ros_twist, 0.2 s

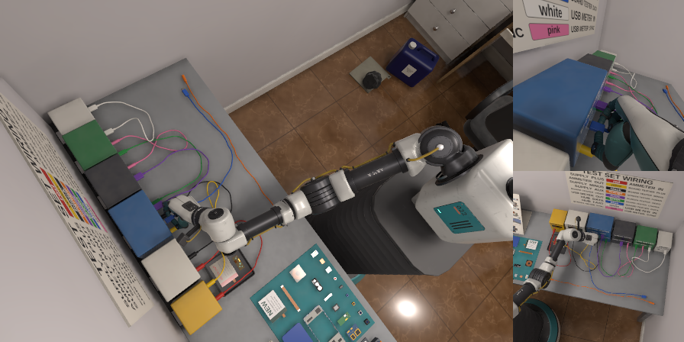R 661 -469 80, 42 -4 -91, -1 -100 4, 3, tips 15 34 105, 18 59 107, 7 45 62, -10 42 56, -22 42 51. Base. Camera 691 -297 1118, -32 -13 -94, -79 59 18

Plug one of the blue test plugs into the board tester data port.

twist: {linear: {x: 0.009, y: 0.016, z: 0.001}, angular: {x: 0.00, y: 0.00, z: 0.00}}
gripper: {position: 0.000}
thumb: {thumb_x: 0.000, thumb_y: 0.000, thumb_z: 0.000}
index: {index_x: 0.000, index_y: 0.000, index_z: 0.000}
middle: {middle_x: 0.000, middle_y: 0.000, middle_z: 0.000}
ring: {ring_x: 0.000, ring_y: 0.000, ring_z: 0.000}
little: {little_x: 0.000, little_y: 0.000, little_z: 0.000}
cmd_vel: {linear: {x: 0.000, y: 0.000}, angular: {z: 0.00}}
